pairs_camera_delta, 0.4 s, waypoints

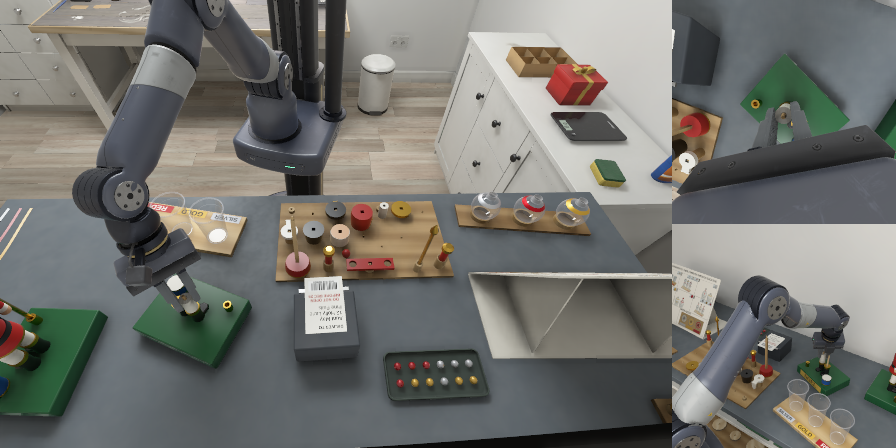R -269 134 579, 18 79 59, -78 48 -41, 21. Base. Camera 667, 3 -61 -79

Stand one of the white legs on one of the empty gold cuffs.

position x=+0 y=+2 z=+2 grip=+13
